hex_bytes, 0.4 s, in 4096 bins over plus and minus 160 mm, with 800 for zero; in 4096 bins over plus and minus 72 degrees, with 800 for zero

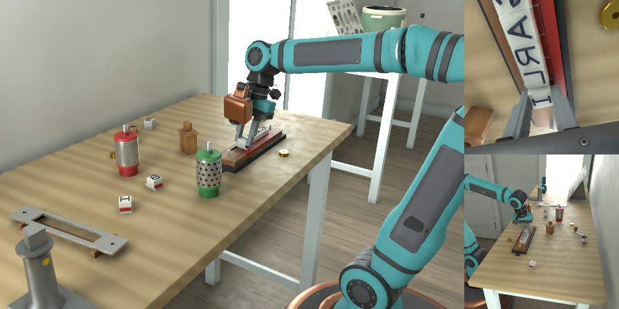R 43 468 1108, -22 97 -14, 84 11 -54, 26. Camera 518, 1 42 91, 100 -2 0

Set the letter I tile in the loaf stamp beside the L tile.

8147FB83878C80081CD0C
